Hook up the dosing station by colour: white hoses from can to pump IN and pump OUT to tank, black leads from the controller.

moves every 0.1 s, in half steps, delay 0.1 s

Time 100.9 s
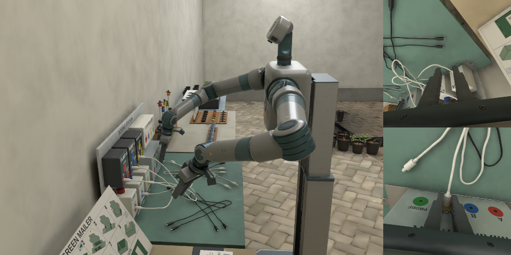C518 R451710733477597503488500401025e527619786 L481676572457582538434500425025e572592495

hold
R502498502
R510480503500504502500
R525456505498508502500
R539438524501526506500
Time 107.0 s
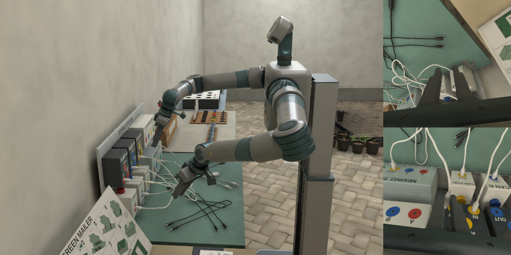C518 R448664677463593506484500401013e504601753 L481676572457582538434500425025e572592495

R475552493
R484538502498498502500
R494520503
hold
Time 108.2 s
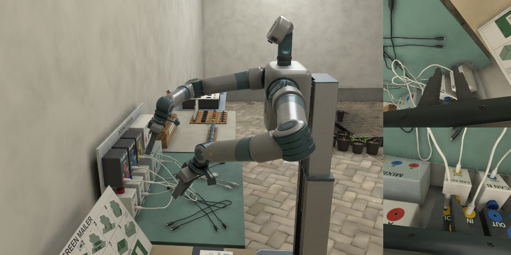C518 R440672674463593504488500401013e504606748 L481676572457582538434500425025e572592495

R484498504
R476498505500500504500
R464498506501500506500
R456498507501500508500
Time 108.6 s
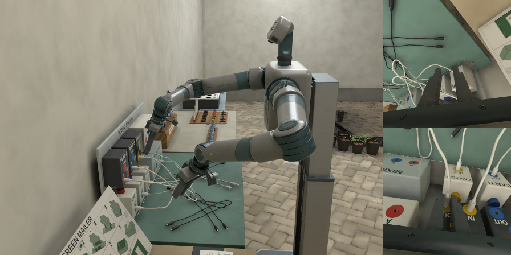C518 R438672675463593504488500401013e503606747 L481676572457581538434500425025e572592495

R455498509e497494488
R461498508
R465498508
R481498506499500508500
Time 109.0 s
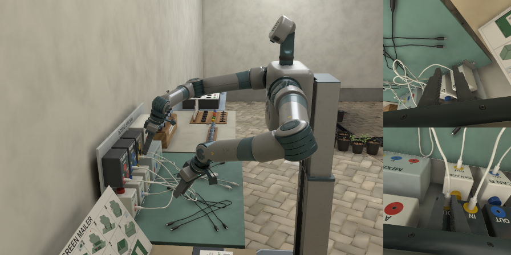C518 R436672675464593505489501401013e503605745 L482675572456581538434500425025e572592495

R496498502498500504500
R502498502
R506498501
hold
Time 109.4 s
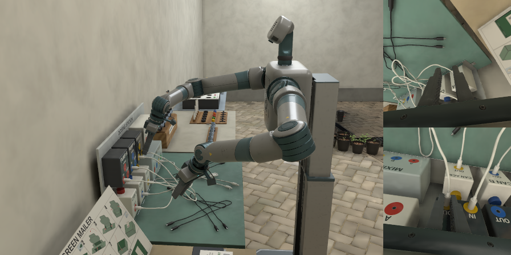C518 R436672675464593505488500401013e503605746 L481676572457582538434500425025e572593495

hold
hold
hold
hold
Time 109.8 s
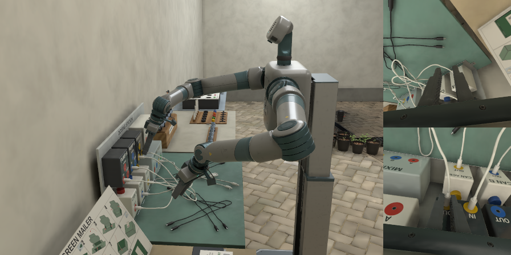C518 R436672675463593504488500401013e503605746 L481676572457582538434500425025e572592495

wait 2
R504498502500500500512
hold
R504498502
hold
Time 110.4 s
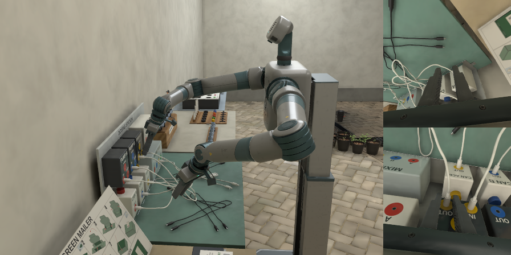C518 R437672675463593504488500401025e503605747 L481676572457582538434500425025e572592495

R514486502500496500500
R534466502500488500500
R555454506500468498500
R572460512500444498500e520476572
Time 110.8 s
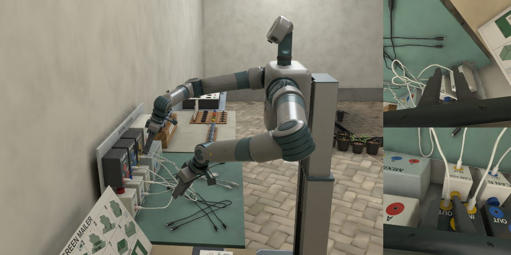C518 R439670675463593504491500400025e503604748 L481676572457582538434500425025e572592495

R578476518500424496500e530482589
R579490522500414496500e534486589
R577498522502410496500
R575500522502408496500
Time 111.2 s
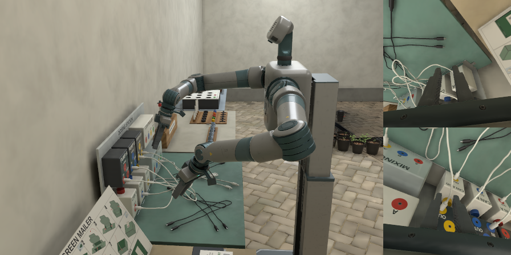C518 R450666677465593490528500404025e508601762 L481676572457581538434500425025e572592495

R577502524502408496500
R577502526502408496500
R577504526502408496500
R577508526502408498500
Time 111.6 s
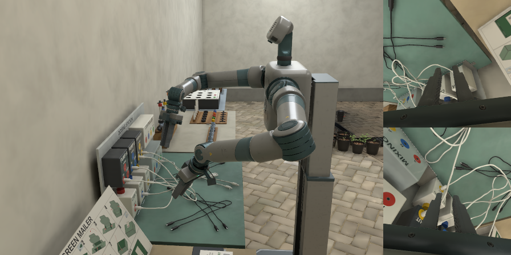C518 R463666681476594476573500431025e514600775 L481676572457582538434500425025e572592495

R577514528502408498500
R580518530502408498500e521502530
R580524530504408498500
R578528532504408500500
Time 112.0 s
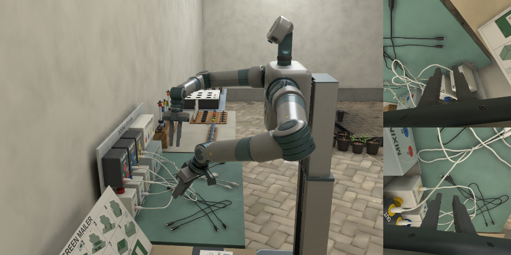C518 R475668685493595469598500478025e519601782 L481676572457582538434500425025e572592495

R578534532504408500500
R578538536502408500500
R578544536502408500500
R576548538502408502500e506518503
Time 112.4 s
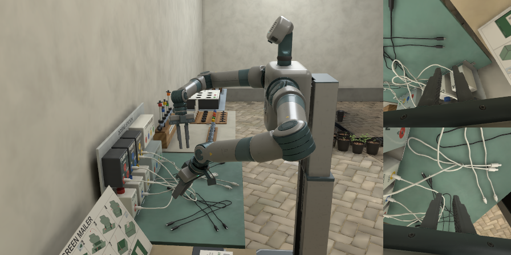C518 R488674690509595471595500530025e521603784 L481676572457582538434500425025e572592495

R576554536502408502500e502518498
R574558536502410502500e499520492
R572562536502410502500e499524492
R573564538502408504500e501526494
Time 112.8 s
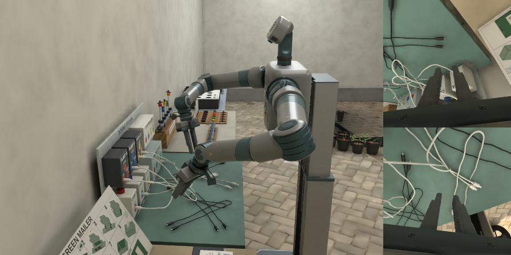C518 R501683696521596481567500574025e522606785 L481676572457582538434500425025e572592495

R573568538500408504500e501528492
R571570539500408504500
R569570539500408504500
R569568539500410504500
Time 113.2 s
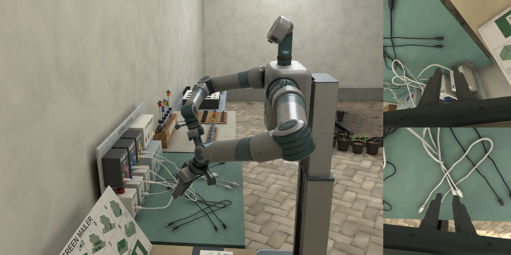C518 R512694702526596495520500598025e523611784 L481676572457582538434500425025e572592495

R562568536500418502500
R551568529500432502500
R536556520500452502500
R521534512
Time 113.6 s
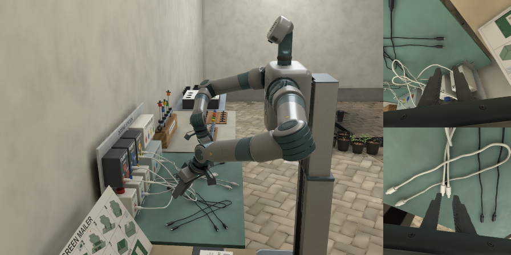C518 R522706708524597507472500596025e523616782 L481676572457582538434500425025e572592495

R509514505
hold
hold
hold
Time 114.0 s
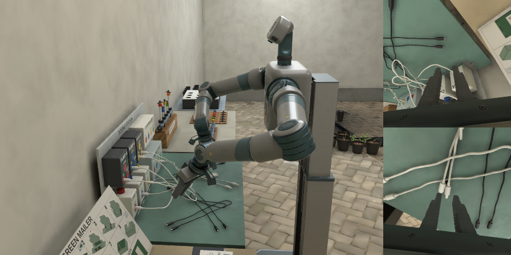C518 R525711709522597510461500592025e524618782 L481676572457582538434500425025e572592495

hold
hold
hold
R502500504
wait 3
R511504507498498500500
R520512514498498502500
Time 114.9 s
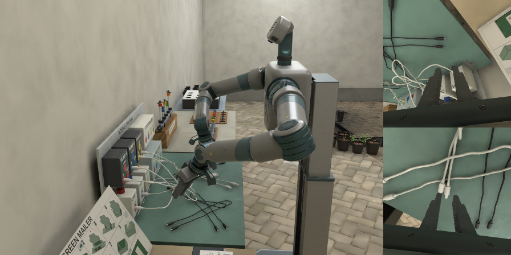C518 R525711709522597510461500592025e524618782 L481676572457582538434500425025e572592495

R530520521498498504500
R535526526498498504500
R535530526496498504500
R533532523496498504500
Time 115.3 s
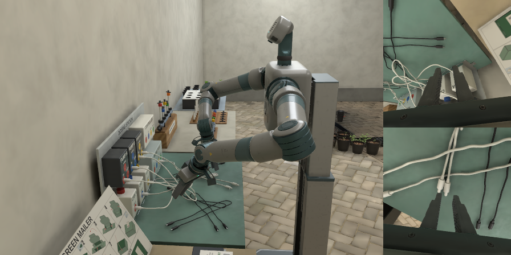C518 R529714712521597509460500592025e527620785 L481676572457582538434500425025e572592495

R524532516
R513532509
R504528504
R500520502
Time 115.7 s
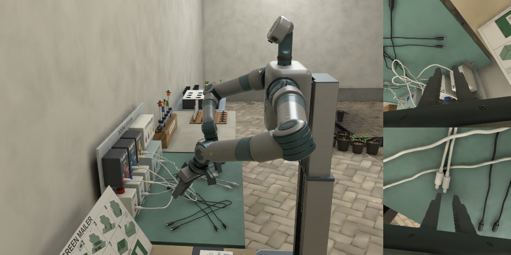C518 R533719715519598508459500591025e531623788 L481676572457582538434500425025e572592495

R498512500
R496504498
R494500497
R489500495
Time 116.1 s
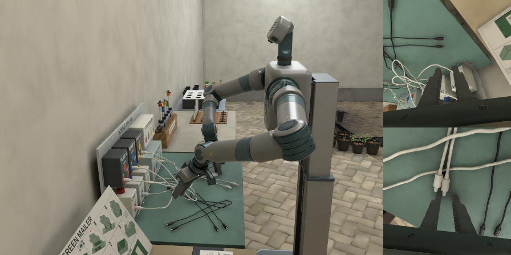C518 R532722715519598508459500591025e531625787 L481676572457582538434500425025e572592495

hold
R492500497
R494500499500500502475
hold
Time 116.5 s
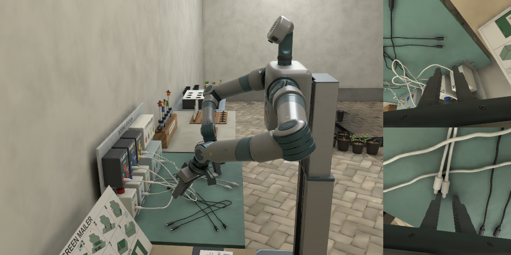C518 R531722714519598508459500591025e530625787 L481676572457582538434500425025e572592495

hold
hold
R502500502
hold
hold
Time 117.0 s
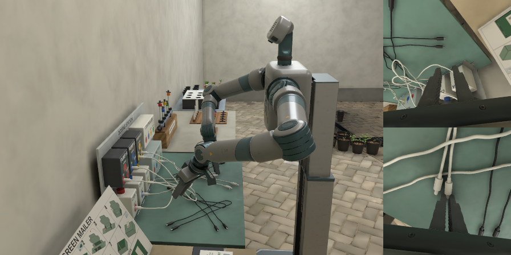C518 R530722714518598508459500591006e530625786 L481676572457582538434500425025e572592495

R520498522500486500500
R540496540500474500500
R564496551500472500500
R576496552500478500500
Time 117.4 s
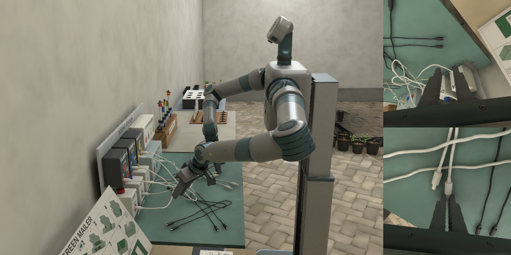C518 R534722717517598510452500588006e532624788 L481676572457582538434500425025e572592495

R584496547
R585498543
R580502538500498498500
R568504533500500498519
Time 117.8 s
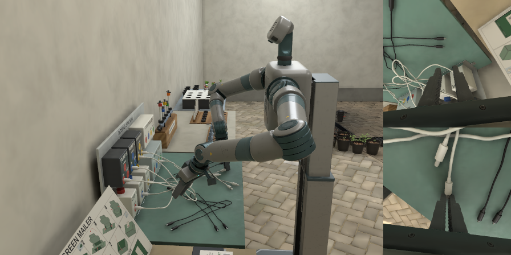C518 R547721725516598511446500584006e539624796 L481676572457582538434500425025e572592495

R545502523
R524502514
R511500505
R502496502
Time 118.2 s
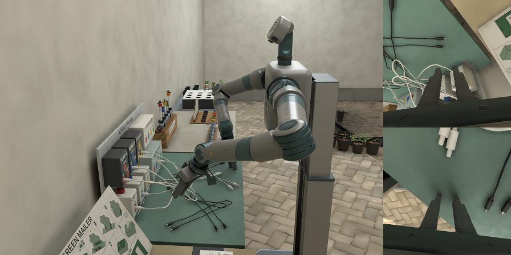C518 R554722729517598511446500584025e545624800 L481676572457582538434500425025e572592495

R498472498e486480498
R487446491502500498500e473466495
R472436481504500496500
R461442474505500493500
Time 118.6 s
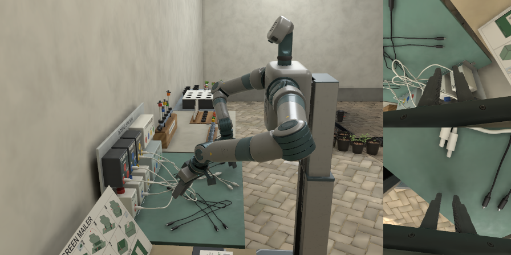C518 R553717728518598511446500584025e543622800 L481676572457582538434500425025e572592495

R468462479
R483480488
hold
hold
